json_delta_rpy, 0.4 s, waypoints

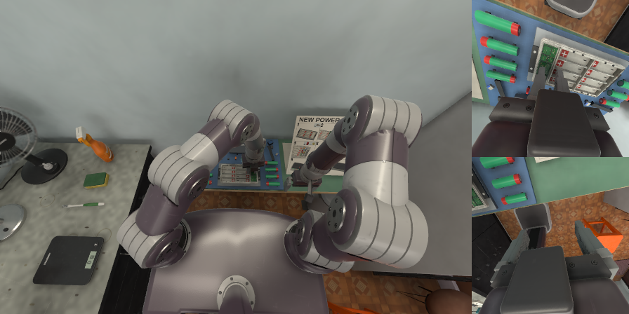R 291 -251 1001, 0 0 -100, 1 -100 0, 94. L 400 -61 938, 0 0 -100, -14 99 0, 22. Base. Camera 8 0 1731, 50 2 -86, 3 -100 0

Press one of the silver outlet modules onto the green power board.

{"right": {"position": {"x": 0.4, "y": 0.4, "z": -0.1}, "rotation": {"roll": -0.1, "pitch": 0.0, "yaw": 0.0}}, "left": {"position": {"x": 42.8, "y": 77.7, "z": 0.1}, "rotation": {"roll": 0.0, "pitch": 0.2, "yaw": 42.0}}, "base": {"forward": 0.1, "left": -0.1, "turn_left": 0.0}}
